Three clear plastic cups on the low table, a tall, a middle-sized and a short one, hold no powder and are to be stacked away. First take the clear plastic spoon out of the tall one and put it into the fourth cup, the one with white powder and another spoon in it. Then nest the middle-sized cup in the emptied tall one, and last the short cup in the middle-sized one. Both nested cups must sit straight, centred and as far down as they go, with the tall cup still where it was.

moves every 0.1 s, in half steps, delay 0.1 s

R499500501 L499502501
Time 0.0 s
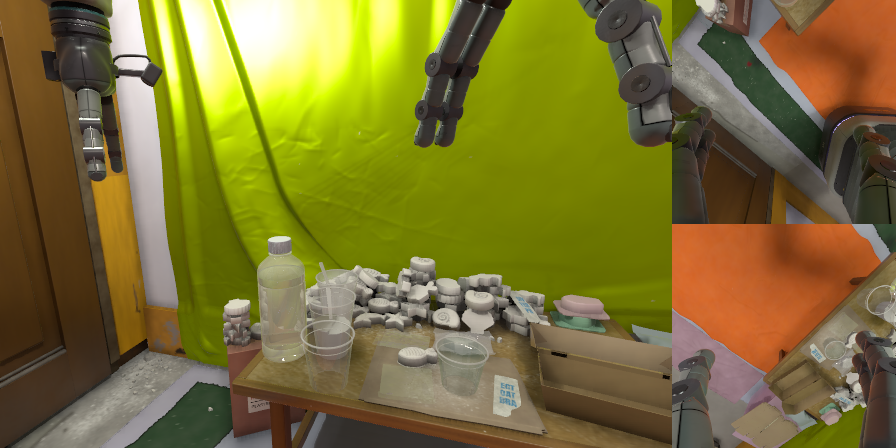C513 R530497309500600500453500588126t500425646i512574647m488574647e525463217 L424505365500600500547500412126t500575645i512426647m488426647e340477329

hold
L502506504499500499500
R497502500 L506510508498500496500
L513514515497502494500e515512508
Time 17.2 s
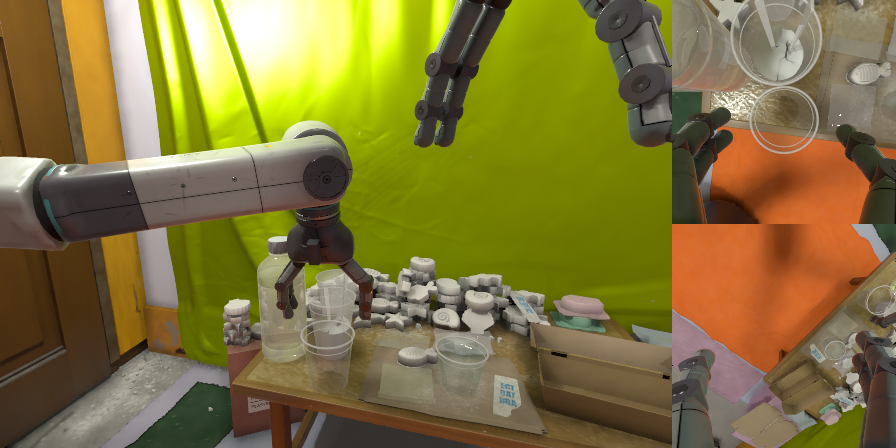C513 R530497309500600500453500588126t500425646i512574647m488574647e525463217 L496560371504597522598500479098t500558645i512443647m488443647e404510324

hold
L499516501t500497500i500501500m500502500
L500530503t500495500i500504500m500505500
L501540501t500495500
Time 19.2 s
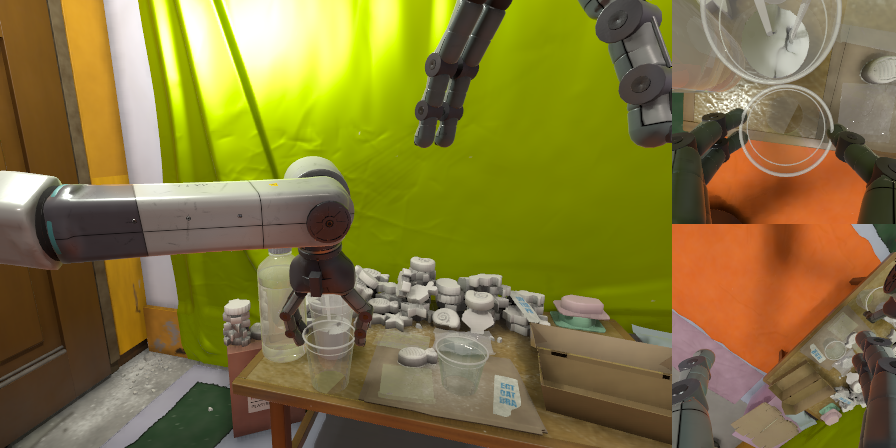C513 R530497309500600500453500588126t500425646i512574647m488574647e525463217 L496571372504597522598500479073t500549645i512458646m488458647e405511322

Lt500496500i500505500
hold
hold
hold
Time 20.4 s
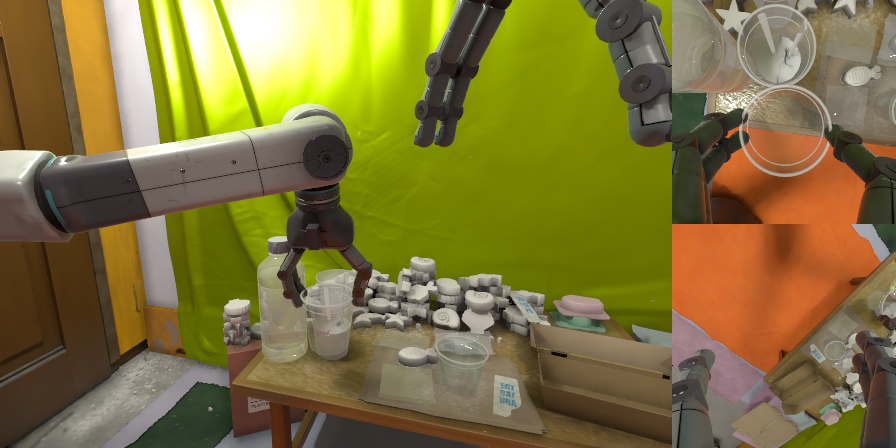C513 R530497309500600500453500588126t500425646i512574647m488574647e525463216 L496552372505597522598500479071t500547645i512459647m488459647e404509325

L501404525e528482528
L504424552e533474535
L507440579e535466542
L507470596e533462544
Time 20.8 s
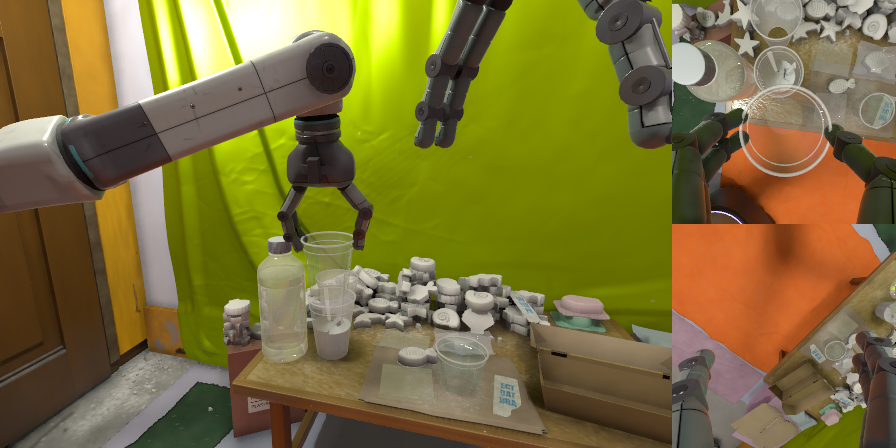C513 R530497309500600500453500588126t500425646i512574647m488574647e525463217 L497532377505597522598500479070t500547645i512459647m488459647e409505331

L508494602e532462542
L508512604
L508526602
L506538592
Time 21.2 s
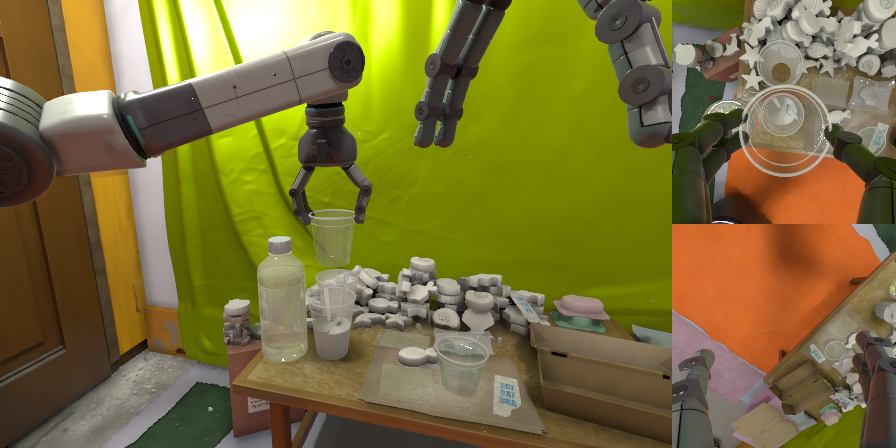C513 R530497309500600500453500588126t500425646i512574647m488574647e525463216 L498529398504598521598500479070t500547645i512459647m488459647e416498340

L505548580
L505546556
L503536535
L501520520
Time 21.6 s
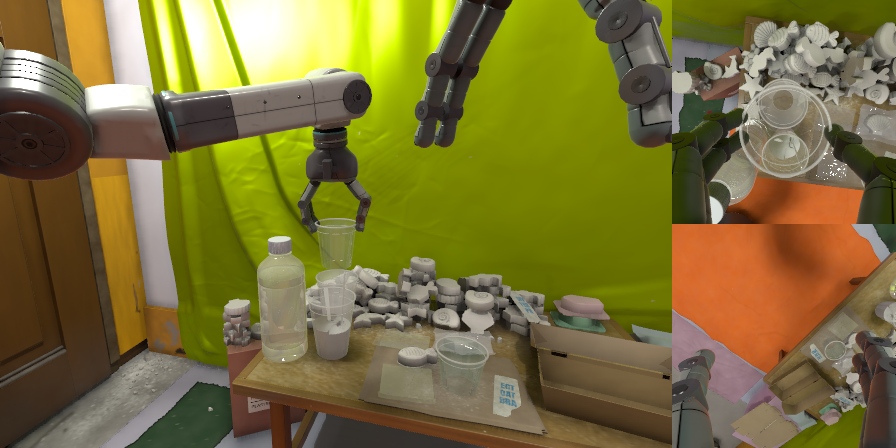C513 R530497309500600500453500588126t500425646i512574647m488574647e525463216 L500537414504598521598501480070t500547645i512459647m488459647e422492343

L499508507
hold
hold
hold
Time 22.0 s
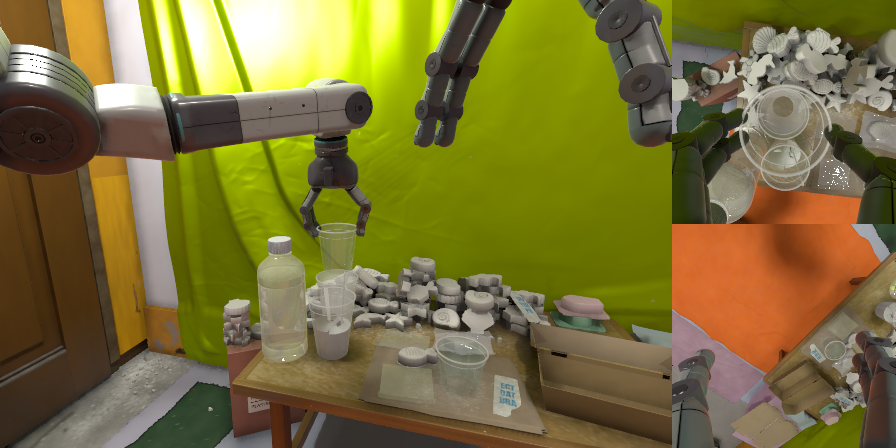C513 R530497309500600500453500588126t500425646i512574647m488574647e525463216 L500540417504598522598500479070t500547645i512459647m488459647e423491344

hold
hold
hold
hold
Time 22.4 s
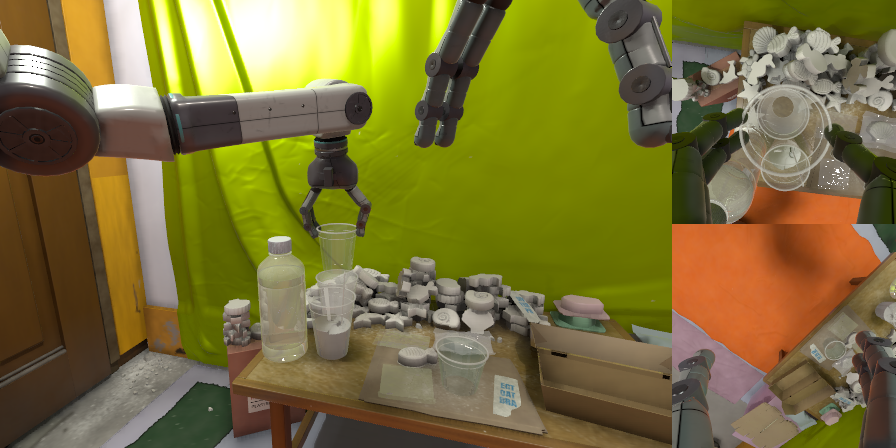C513 R530497309500600500453500588126t500425646i512574647m488574647e525463216 L500540416504597522598500479070t500547645i512459647m488459647e423491344

hold
hold
hold
hold
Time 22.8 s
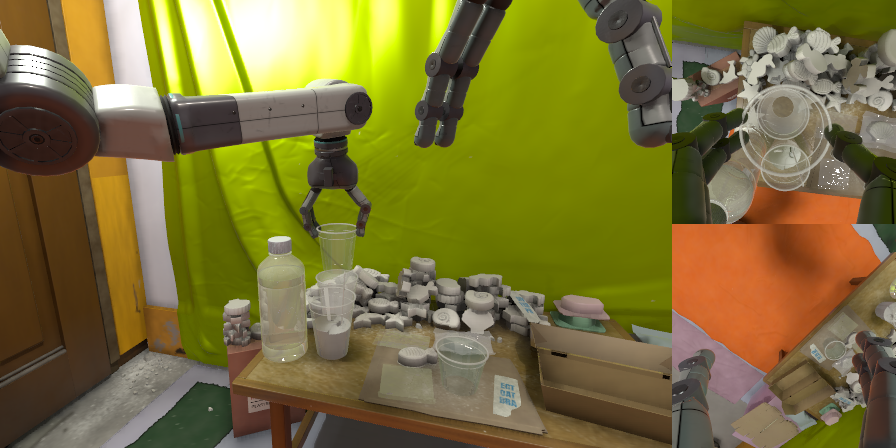C513 R530497309500600500453500588126t500425646i512574647m488574647e525463216 L500540416504597522598500479070t500547645i512459647m488459647e423491344

hold
hold
hold
hold
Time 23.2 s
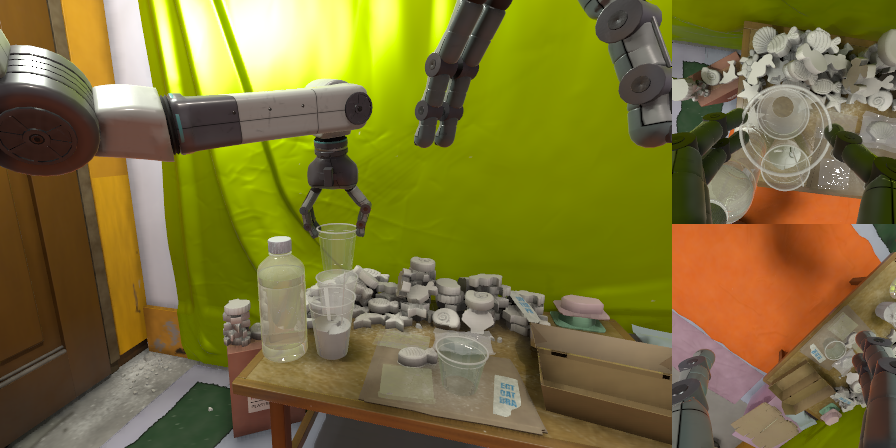C513 R530497309500600500453500588126t500425646i512574647m488574647e525463216 L500540416504597522598500479070t500547645i512459647m488459647e423491344

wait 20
L497522500
L496546499
L496566499
L497570500e504504493
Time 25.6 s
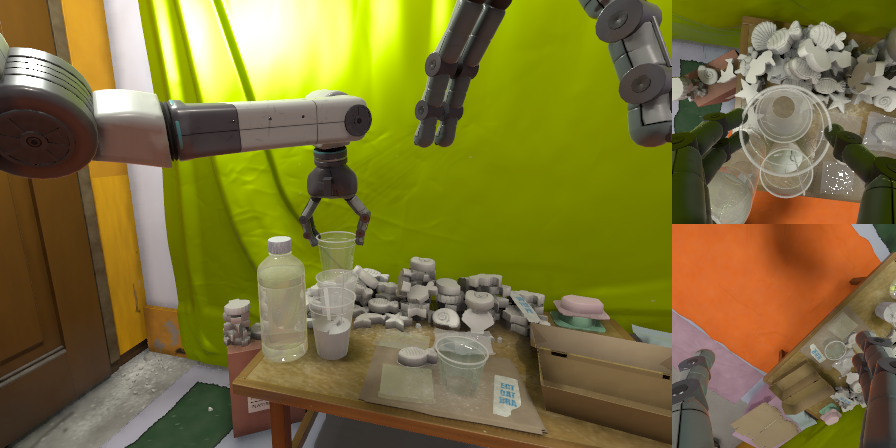C513 R530497309500600500453500588126t500425646i512574647m488574647e525463216 L500546416504598522598500479070t500547645i512459647m488459647e423492343

L497562500
L499548501
L500538500
L500528500
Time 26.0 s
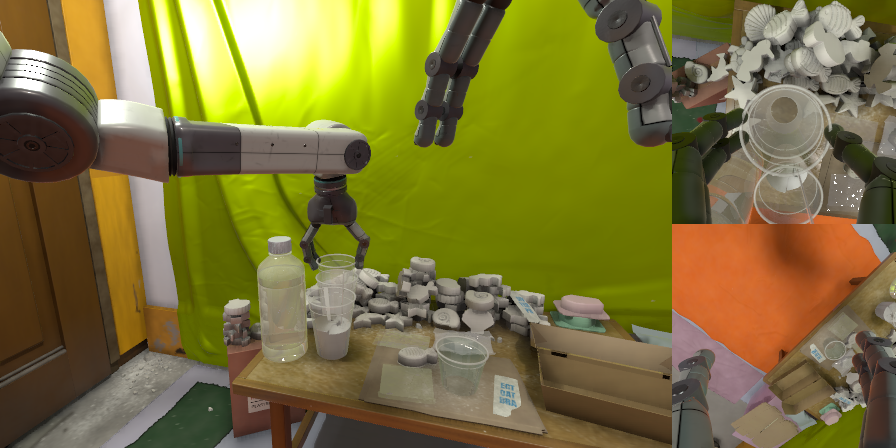C513 R530497309500600500453500588126t500425646i512574647m488574647e525463216 L500557416504598522598500479070t500547645i512459647m488459647e425493341

L497516500
L500506500
hold
hold
